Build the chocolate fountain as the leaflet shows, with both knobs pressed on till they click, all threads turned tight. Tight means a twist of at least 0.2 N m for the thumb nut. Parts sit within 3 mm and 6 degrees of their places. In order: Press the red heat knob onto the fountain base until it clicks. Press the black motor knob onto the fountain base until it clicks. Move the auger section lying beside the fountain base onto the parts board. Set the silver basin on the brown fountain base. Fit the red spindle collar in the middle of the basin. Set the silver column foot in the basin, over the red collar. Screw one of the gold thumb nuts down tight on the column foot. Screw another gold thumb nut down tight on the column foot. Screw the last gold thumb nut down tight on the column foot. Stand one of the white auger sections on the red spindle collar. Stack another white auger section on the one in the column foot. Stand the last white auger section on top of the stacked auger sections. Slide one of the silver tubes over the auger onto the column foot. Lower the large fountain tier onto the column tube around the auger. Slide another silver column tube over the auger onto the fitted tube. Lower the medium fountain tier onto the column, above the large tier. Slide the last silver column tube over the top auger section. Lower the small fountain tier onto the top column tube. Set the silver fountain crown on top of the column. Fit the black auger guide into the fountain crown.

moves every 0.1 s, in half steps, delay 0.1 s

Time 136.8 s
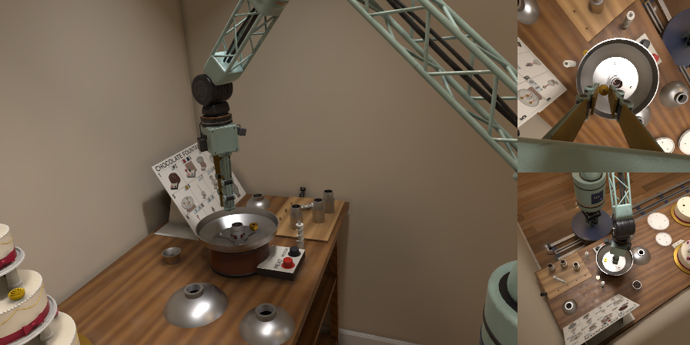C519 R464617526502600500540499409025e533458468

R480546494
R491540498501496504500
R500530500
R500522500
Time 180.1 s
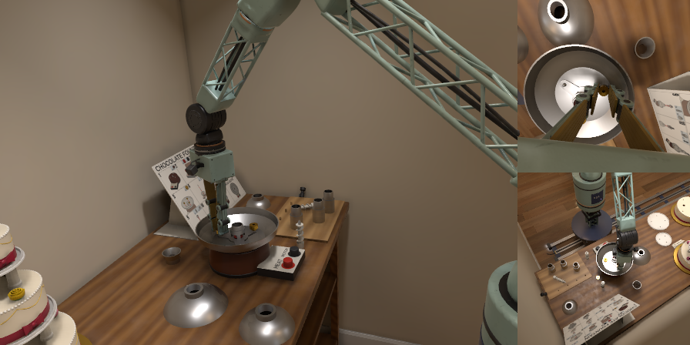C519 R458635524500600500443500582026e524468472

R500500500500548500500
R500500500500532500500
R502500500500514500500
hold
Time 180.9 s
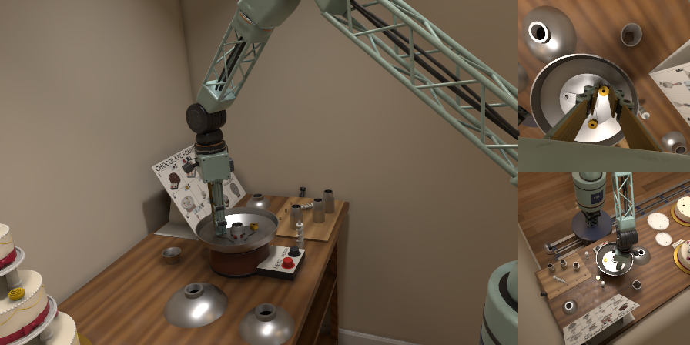C519 R458635524500600500472500596025e524468472

R500500498500516500500
R502500500500516500500
R502500500500516500500
hold
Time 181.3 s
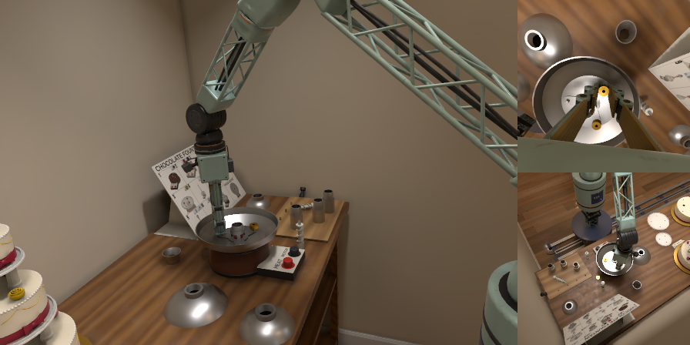C519 R458635524500600500482500598025e524468472

R500500498500506500500
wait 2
R500500500500504500510
R500500500500504500506
hold
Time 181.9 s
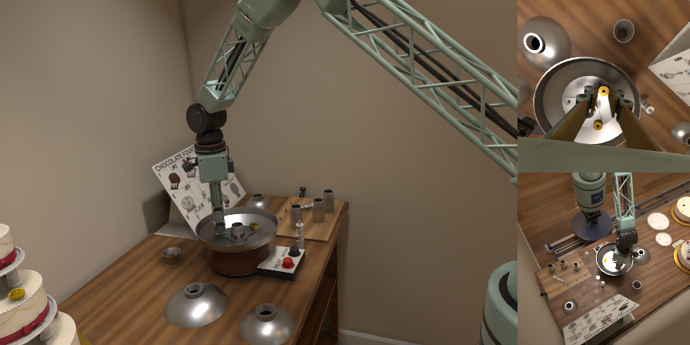C519 R458635524500600501484499599027e524468472

hold
R500490500500500500500
R500476500
R500468500500496500500
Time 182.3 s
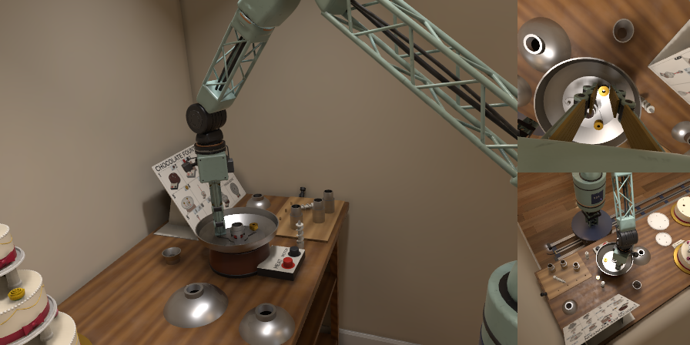C519 R458634524500600500485500599031e525467471

R500472500500494500500
R502478500500490498500
R502480502500484498500
R500480502500478500500
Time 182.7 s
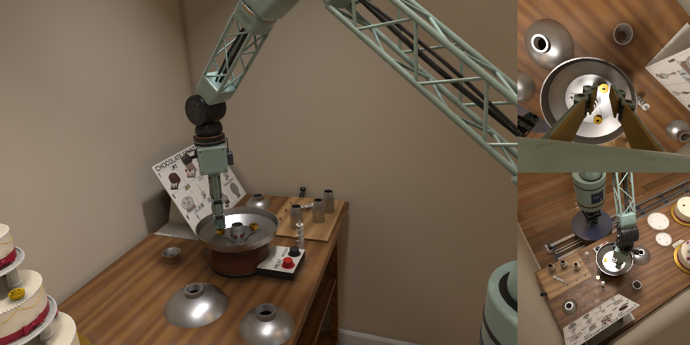C519 R458628524500600501479499598031e527464469

R501480504500472500500
R503478504500466500500
R503478504500462500500
R503476505500462500500
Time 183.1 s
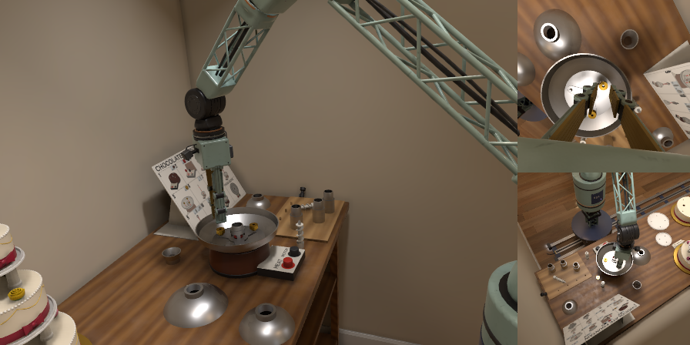C519 R459624525500600501458499591031e529461468

R503476505500462500500
R504478507500460498500
R506478507500460498500
R504480507500462498500
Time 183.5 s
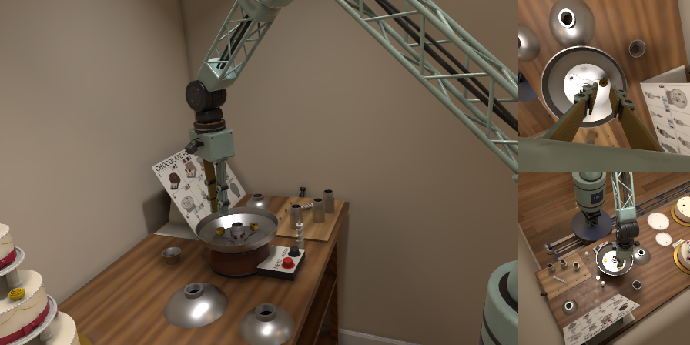C519 R459618526500600501433499575031e531459468

R506480507500462500500
R506478507500460500500
R507478507500460500500
R506478507500462500500
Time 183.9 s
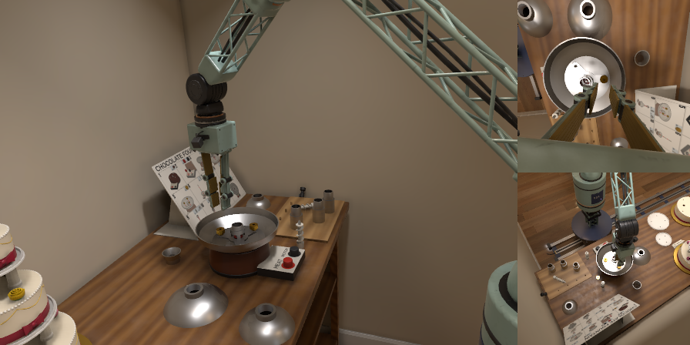C519 R461614528500600501415499552031e533457467

R506480509500462498500
R506480509500460498500
R504482511500460500500
R506480511500462500511
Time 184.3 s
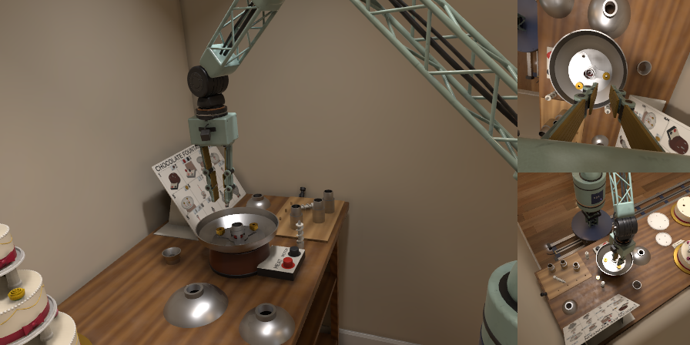C519 R462610529500600501403500525031e535456467

R508480511500462500500
R508480511500462498500
R509480513500462500500
R507482513500460500500
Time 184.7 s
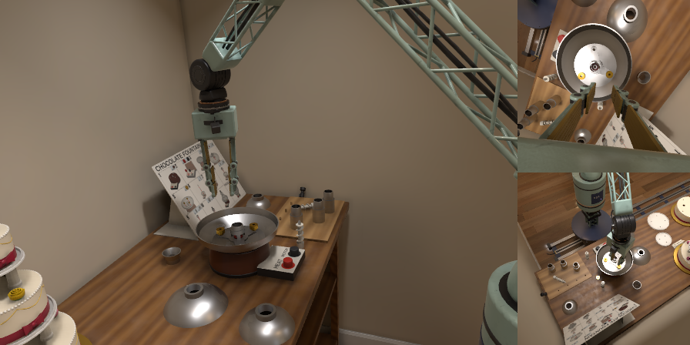C519 R463605532500600501400500497042e538454468

R511482512500460500500
R509482513500460498500
R509484513500462498500
R507484515500462500500
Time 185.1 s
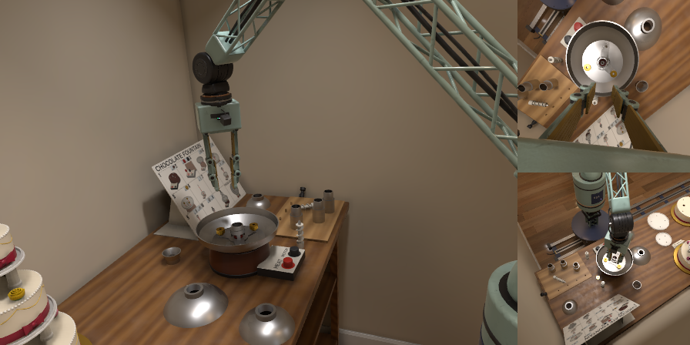C519 R465601535500600500405500468042e540453468

R509484514500462500500
R511486516500460500500
R511488514500462500500
R511488516500462500500
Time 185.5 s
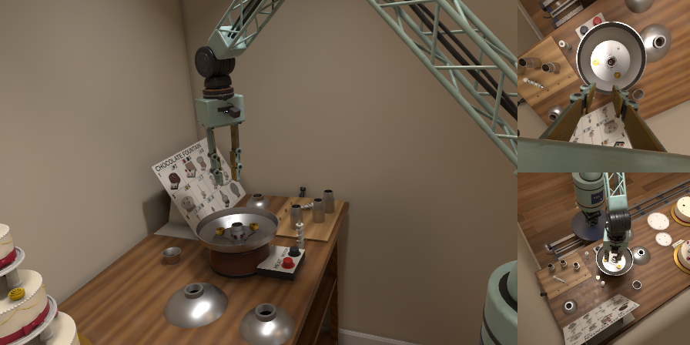C519 R467599537500600500416500445042e541452469

R510486516500462498500
R512488518502460498500
R512490518502460500500
R512492518500462500500
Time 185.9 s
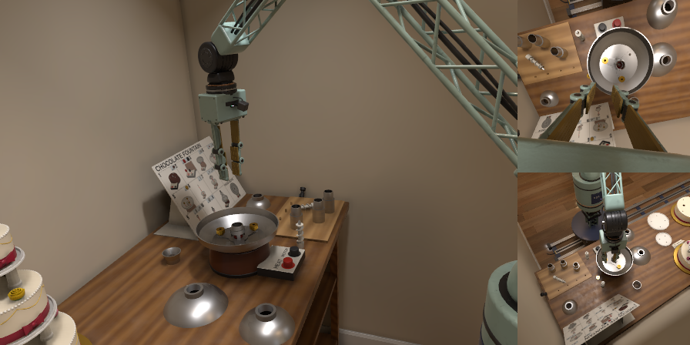C519 R470596541500600500438500421042e544452470

R512494520500462500500
R512498520500460500500
R514498520500460500500
R514502518500462500500
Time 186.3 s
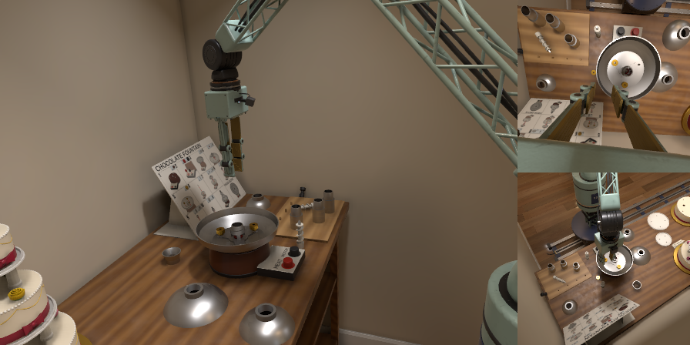C519 R472595545500600500460500408042e545452472

R514506518500462500500
R512510518502462500500
R512514518502460500500
R511516514500460500500
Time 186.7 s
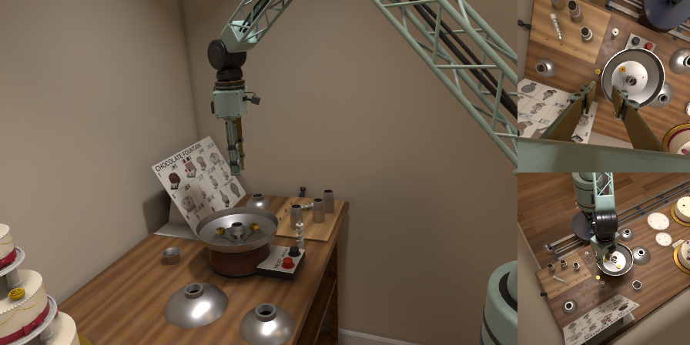C519 R475596549500600500488500401042e546453474

R509516514500462500500
R507518513502462500500
R506518509502462500500
R508520509500462500500
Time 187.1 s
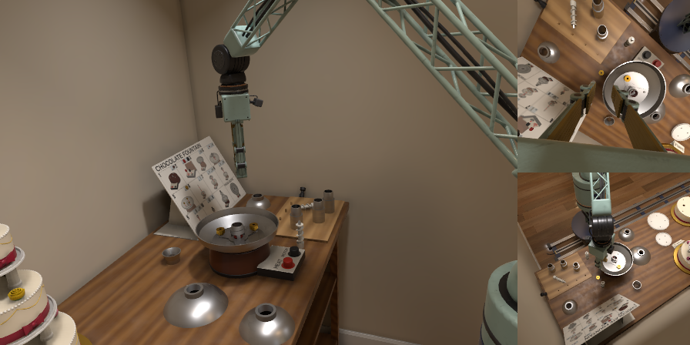C519 R477600552500600500520500402042e546455477

R506522509500460500500
R506522507500460500500
R505522505502462500500
R504522507502462500500
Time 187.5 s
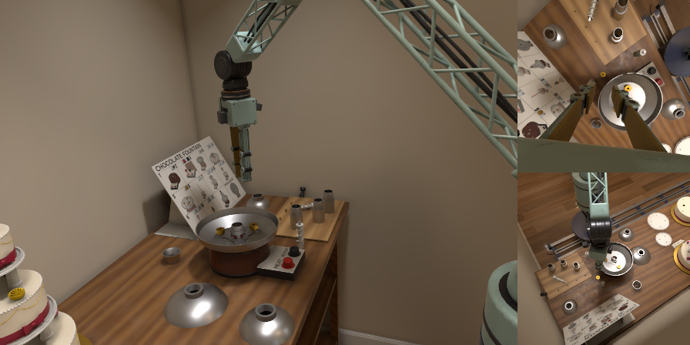C519 R478604553500600500545500411042e545456479

R503522505500460500500
R503522505500460500500
R503522504500462500500
R500518502500470500500
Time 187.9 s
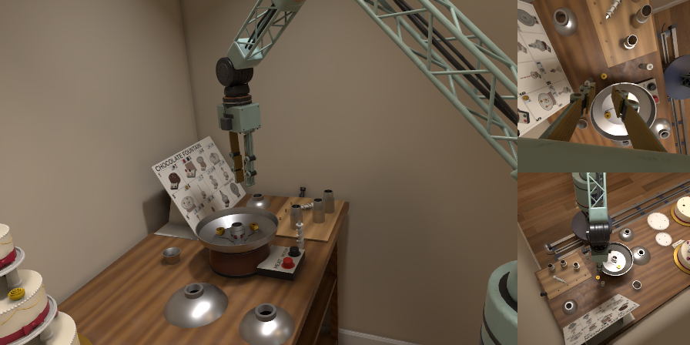C519 R479608554500600500569500427042e544459481

R500510502
hold
hold
hold
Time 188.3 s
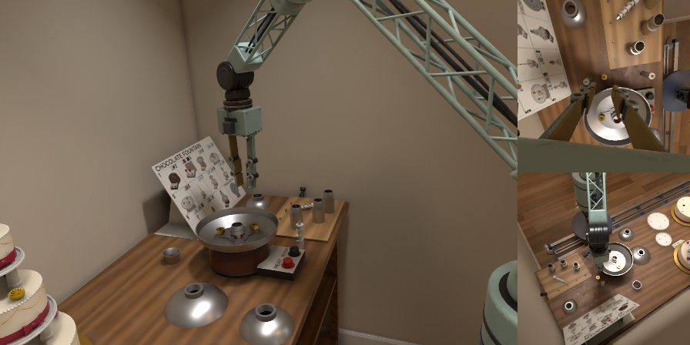C519 R479611555500600500578500437042e544460482

hold
R500510500502484500500
R500518502502468500500
R502524502500460500500
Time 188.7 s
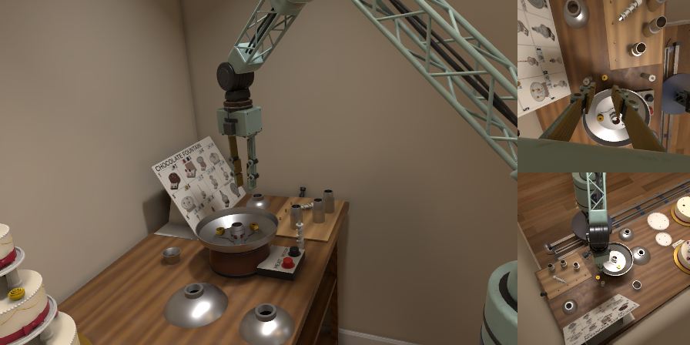C519 R479613555500600501584500446042e543460482

R503524504500460500500
R502522502500464500500
R500522500500468500500
R500520500500476500500
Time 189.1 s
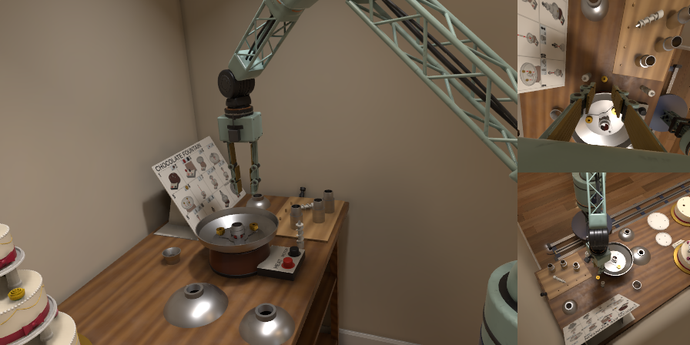C519 R479617555500600500595500468042e543462484

R500522500500482500500
R500532500500488500500
R500546500500492500500
R500566502
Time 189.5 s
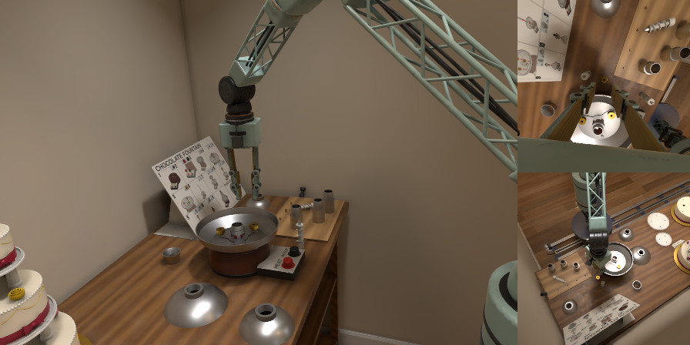C519 R479623555500600500598500480042e541465485

R500576500
R500574500
R500564500
R500548500
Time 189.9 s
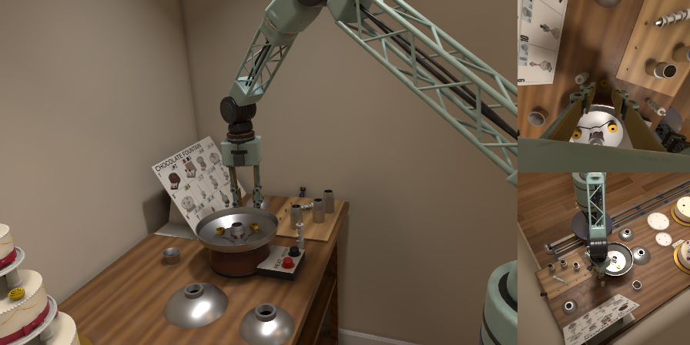C519 R479638555501600500598499481042e537472490

R500538500
R500528500
R500520500
R500512500
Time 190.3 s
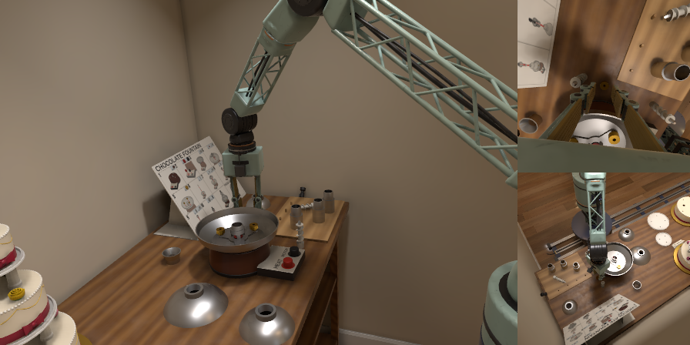C519 R479646556501600500598499481042e534477493

R502506500
hold
hold
hold
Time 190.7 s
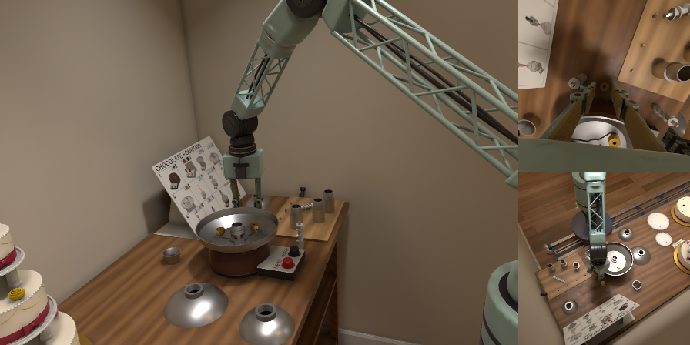C519 R480647556500600500598500481042e534478494

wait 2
R500514500
R500528500
R500540500
R500538498
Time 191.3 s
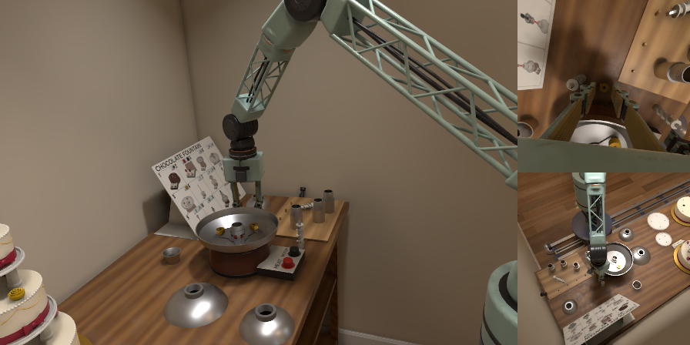C519 R480651556500600500598500481042e533480494

R500532500
R500522500
R500512500
hold
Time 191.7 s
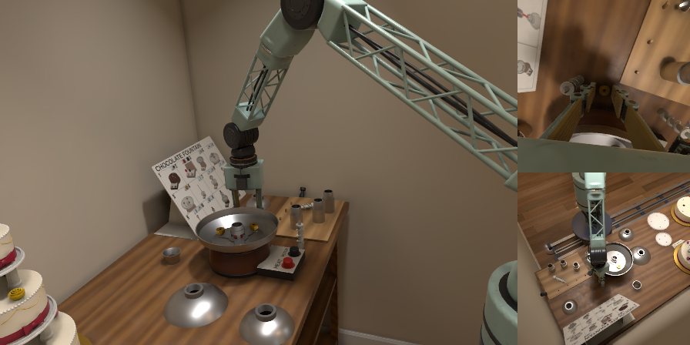C519 R480657555500600500598500481042e531484497

hold
R500500500500500502472
hold
R502500500500500500500
